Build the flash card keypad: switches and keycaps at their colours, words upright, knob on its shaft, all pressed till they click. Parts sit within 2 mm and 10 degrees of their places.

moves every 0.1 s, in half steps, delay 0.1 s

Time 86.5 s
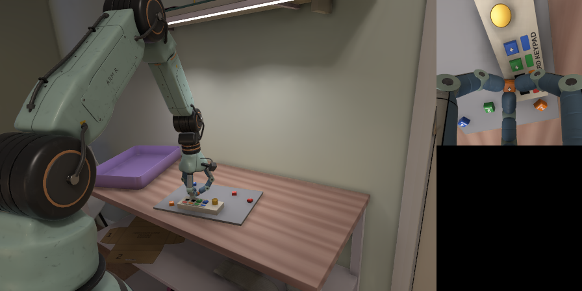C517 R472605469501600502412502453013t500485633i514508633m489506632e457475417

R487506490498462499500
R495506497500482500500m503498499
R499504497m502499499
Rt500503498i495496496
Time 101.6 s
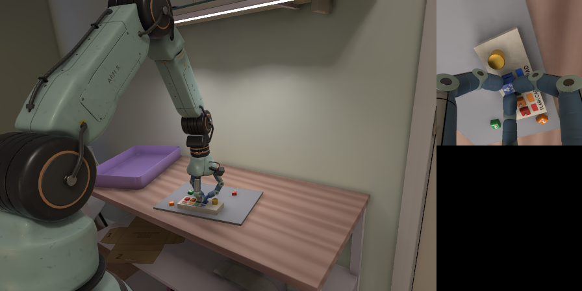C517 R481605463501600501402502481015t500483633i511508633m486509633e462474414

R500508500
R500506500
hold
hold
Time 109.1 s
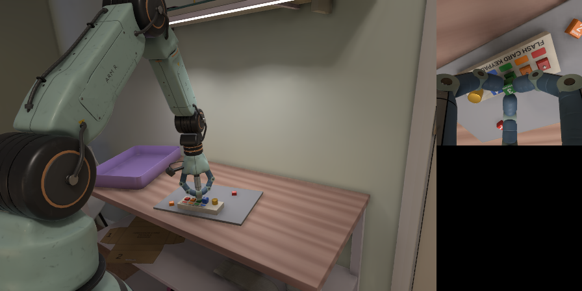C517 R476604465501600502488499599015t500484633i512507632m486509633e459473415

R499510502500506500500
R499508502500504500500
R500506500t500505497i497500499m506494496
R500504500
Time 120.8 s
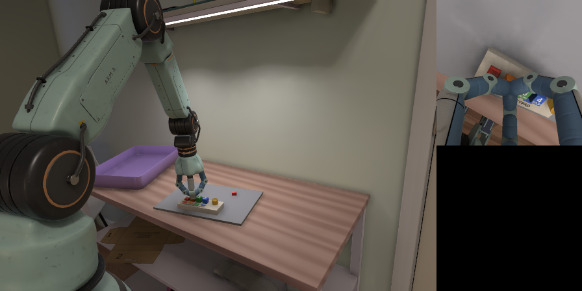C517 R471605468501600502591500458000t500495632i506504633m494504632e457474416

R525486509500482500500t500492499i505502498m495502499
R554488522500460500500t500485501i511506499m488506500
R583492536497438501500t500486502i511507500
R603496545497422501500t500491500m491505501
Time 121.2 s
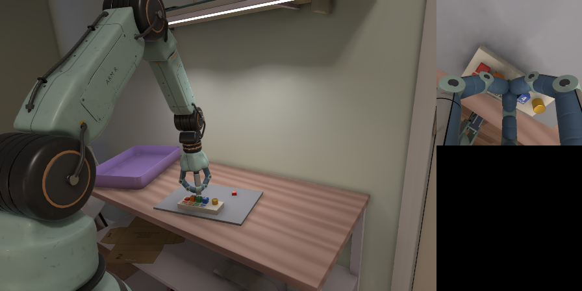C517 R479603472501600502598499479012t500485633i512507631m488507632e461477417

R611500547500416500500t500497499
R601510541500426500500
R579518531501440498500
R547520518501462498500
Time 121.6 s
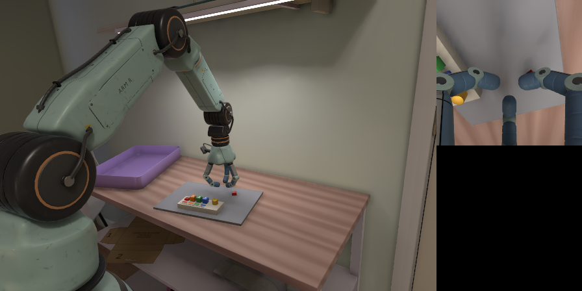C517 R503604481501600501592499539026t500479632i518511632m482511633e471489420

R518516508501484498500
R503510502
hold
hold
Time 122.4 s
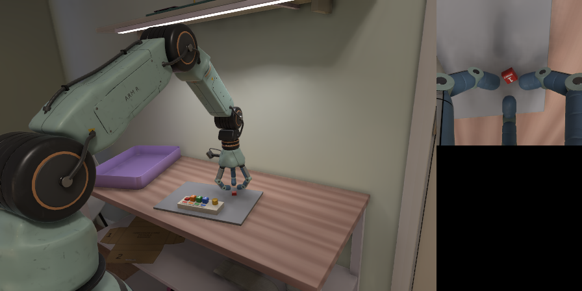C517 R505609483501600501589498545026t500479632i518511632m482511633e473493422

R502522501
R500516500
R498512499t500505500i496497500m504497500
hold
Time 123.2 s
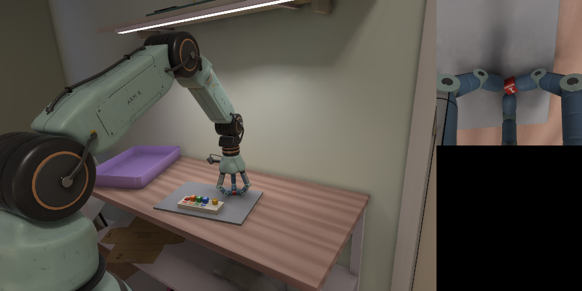C517 R505612483502600501589498545016t500484633i514508633m486508633e473496423

Rt500501499i497499498m503498498
R498500499500498500500
R492494498500492500500i498499498
R481486494500482500500t500503499m504498498
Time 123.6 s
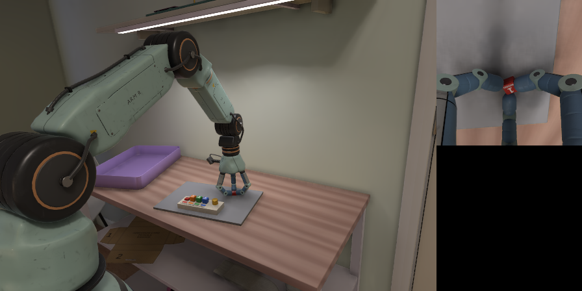C517 R505612483501600501588498547016t500484633i513508632m486508633e473495423

R452470484500458500500
R422458476499432502500
R404456471497416501500i497498498m504497497
R395462466497410501500m504496497
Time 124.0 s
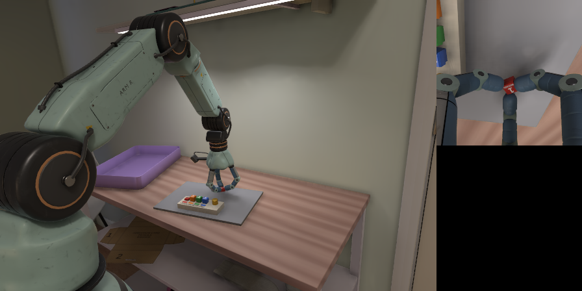C517 R490604478502600502558498581016t500484633i513508632m487509633e465483420

R391474466497406501500t500503498i496498498
R400490469499412502500
R424502475499432502500
R450508483499456502500m505496497
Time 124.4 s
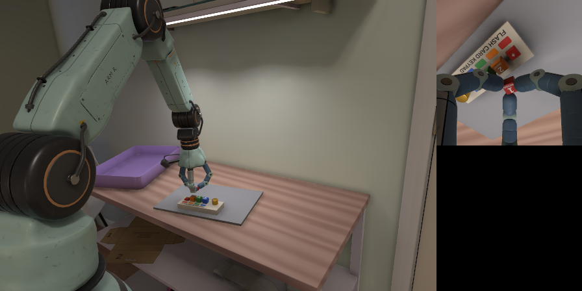C517 R469601471502600502500498600015t500484633i513508632m486508633e455473416

R474510492499478502500
R494510499
R500508500
R500504500500500500500
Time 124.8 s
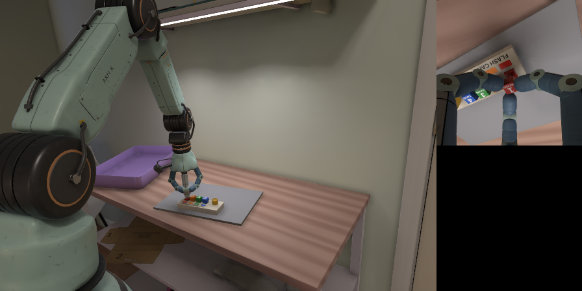C517 R466604470501600502490499599015t500484633i513508632m486508633e454474417

hold
hold
hold
R500504500
R499506502
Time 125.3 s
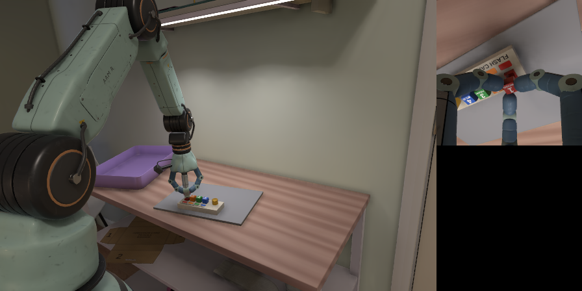C517 R466604470501600502490499599015t500484633i513508632m486508633e454474417

R497508501500498500500
R497510501
R498510499
R500508500
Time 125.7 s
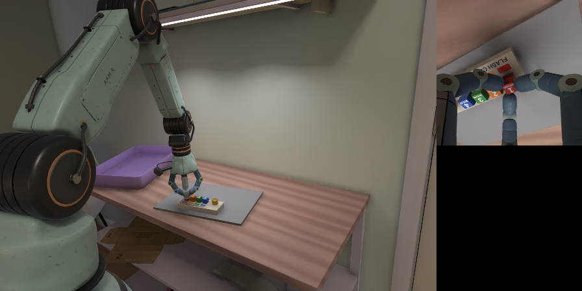C517 R465606470501600502489499599015t500484633i513508632m486508633e454475418

hold
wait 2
R500502500t500502499i498499499m503498498
Rt500499500i499500500m501500500
R500500500t500498500i502501500m498501500
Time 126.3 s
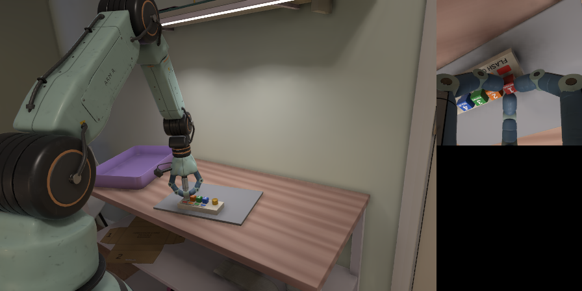C517 R465606470501600502489498599015t500484633i513508632m487509633e454475418

R500498500t500496500i503502500m497502500
R500490500m497502500
R500482500t500506500i496498500m505497499
R497484501t500506500i496498500m505496499
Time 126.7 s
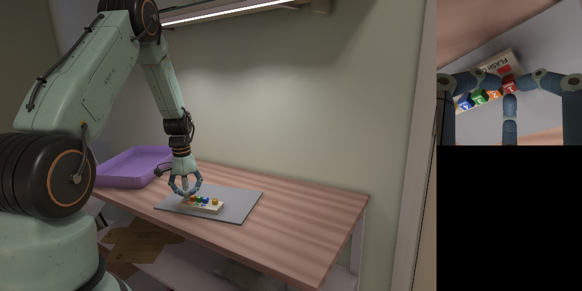C517 R465605470501600502489499599022t500480633i516509632m484510633e454474417

R496490502t500506500
Rt500505500i496497500m504497500
Rt500504500i496497500m504498500
Rt500505500i496497500m504498500
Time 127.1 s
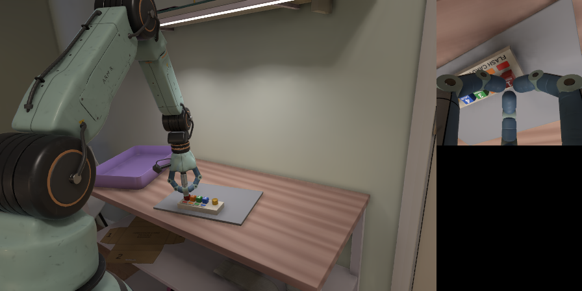C517 R465603471501600502489498599008t500488633i511506633m490506633e454473417

Rt500505500i495498500m504497500
Rt500505500i495498500m504497500
R500506500t500501499i499500499m501499499
R500512500t500503497i496498497m504498497
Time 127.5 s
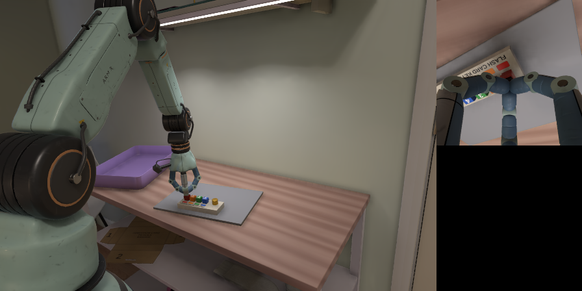C517 R465603471501600502489498599000t500493634i507504634m493504634e454474417

R500516500t500504497i496497497m505497497
R500518500
R500520500t500505498i495497497m506497497
R500526500t500507496i492495494m509495494
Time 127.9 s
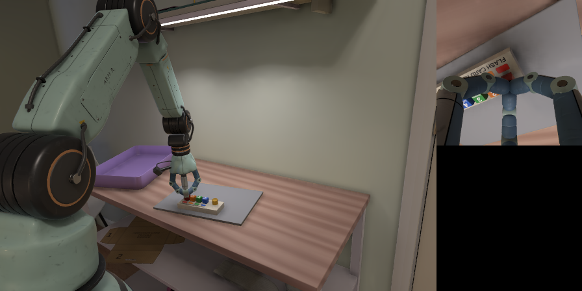C517 R465605471501600502489498599000t500493633i507504633m493504633e454475418

R500526500t500508496i490494494m510494494
Rm510494494
hold
hold
R500510500
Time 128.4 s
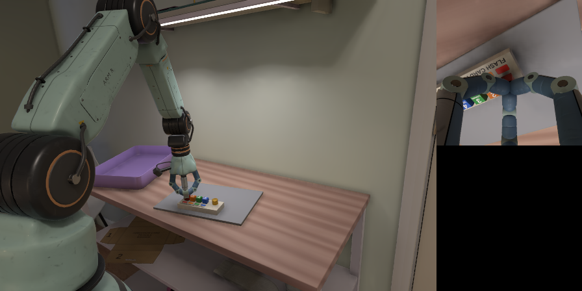C517 R465606471501600502489498599000t500493632i507505632m493504632e454475418

R500496500t500507497i491494495
R500492500t500498503i500499502m501499502
R500486500t500477511i519510510m482511510
R501474498t500462513i532518512m469518512
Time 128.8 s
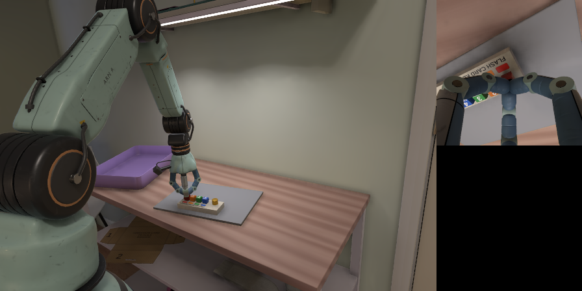C517 R465603471501600502489498599017t500482640i514508639m486508639e454474417

R503462495503500499500t500467510i533519511m467519511
R507452483508500498500t500479503
R512448470515500494500i510506501
R519446458520500493500t500497499
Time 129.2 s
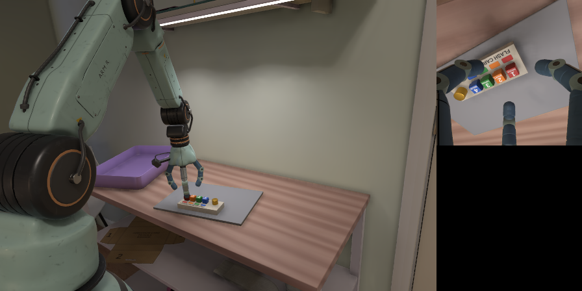C517 R467594467503600508489492599077t500455647i540523647m460523647e452465409

R522448453522500494500t500497500
R522448448523500492500t500498500
R521450450523500492500
R520458452522500494500
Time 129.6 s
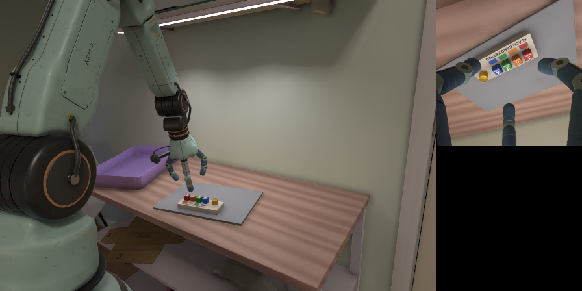C517 R471583457509596525488476596080t500452646i541524646m458524647e451453392

R519470458521500496500
R513486473514500496500
R508496486506500497500
R505500496
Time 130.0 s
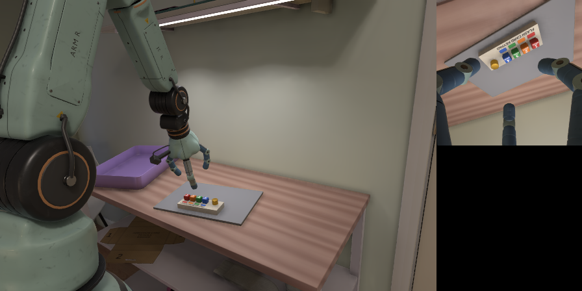C517 R475578451512593536487466593080t500452646i541524646m458524647e450449384

hold
hold
hold
hold
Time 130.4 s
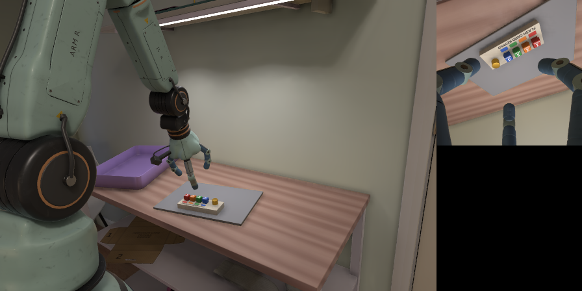C517 R475578451512593536487466593080t500452646i541524646m458524647e450449384

hold
hold
hold
hold
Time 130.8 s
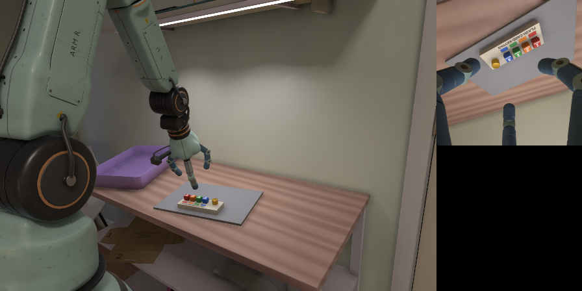C517 R475578451512593536487466593080t500452646i541524646m458524647e450449384

done
